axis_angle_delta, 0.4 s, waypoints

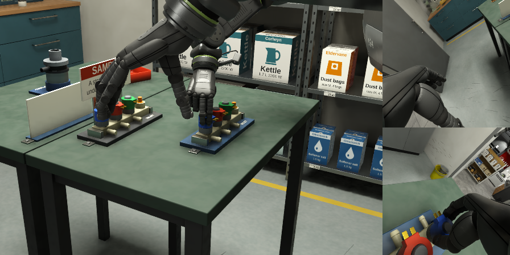R 449 -150 69, 0 1 -100, 3 100 1, 26, tips 14 17 104, 20 55 105, 5 56 104, -8 36 47, -18 35 43. L 504 333 260, 0 0 -100, -100 0 0, 81, tips 13 10 103, 18 -89 104, 3 -90 105, -11 -90 102, -24 -88 86. Base. Camera 410 848 447, 7 -93 -37, -100 -8 2

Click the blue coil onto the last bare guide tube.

right position: 0.0 0.0 -1.3; rotation: 0.03 0.99 0.10 0.3; gripper: 1.3; thumb: 0.0 1.0 -0.1; index: 0.0 -0.2 0.0; middle: 0.0 -0.4 0.0; ring: 0.0 0.0 0.0; little: 0.0 0.0 0.0
left position: 0.2 0.0 0.0
base: 0.0 0.0 0.0
